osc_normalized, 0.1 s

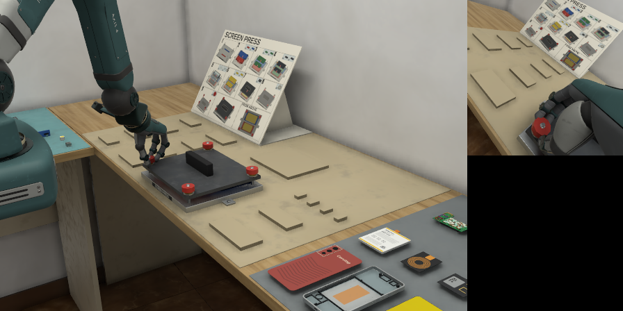R 460 321 54, -5 25 -97, 95 30 3, 16, tips 2 32 122, 24 62 125, 6 65 125. Base. Camera -45 -924 568, 48 80 -36, 85 -53 -3

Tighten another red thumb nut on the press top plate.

[0.003, -0.011, 0.001, 0.122, 0.029, -0.115, 0.93, 0.008, -0.003, 0.002, 0.000, 0.000, 0.000, 0.000, 0.000, 0.000, 0.000, 0.000, 0.000]
